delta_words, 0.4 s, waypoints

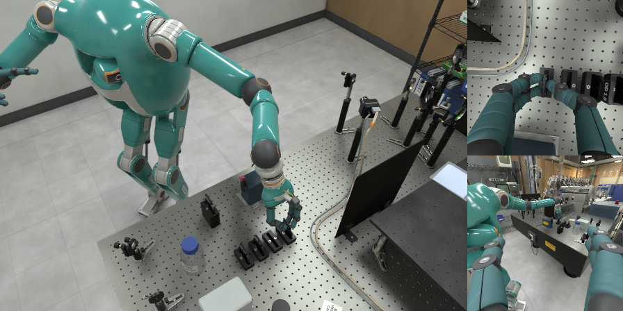R -639 573 837, 98 11 -19, -18 -4 -98, 126, tips 0 -75 146, 12 74 147, -12 74 147. L 125 837 525, 27 93 -26, -83 8 -56, 6, tips 0 11 145, 12 -12 146, -12 -12 146. Camera 901, -2 73 69, 100 3 0

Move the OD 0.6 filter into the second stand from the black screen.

R right 0 L up 4 cw 1 close 6t500493497i500505498m500505498
